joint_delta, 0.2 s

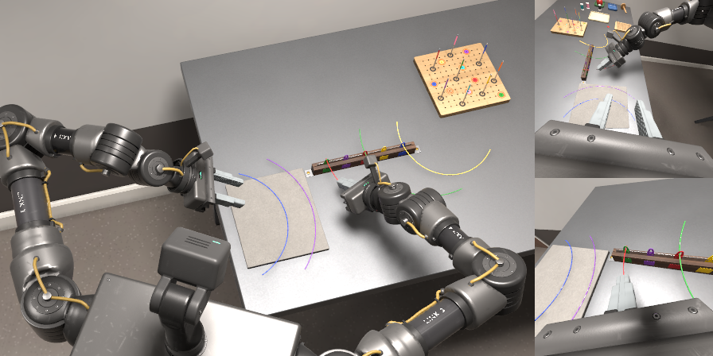R joints 85 46 -106 97 -21 -2 -96, 637 -176 853, 45 61 -65, 80 -59 0, 0. L joints 91 38 -69 137 -57 -11 -61, 437 29 1055, 28 -76 -59, -94 -34 0, 40. Torso joints 665. Base. Camera -308 -214 2483, 48 12 -87, 26 -96 2

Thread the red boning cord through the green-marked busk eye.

R491486507500508463522500 L499501500500501501499500 B500500500
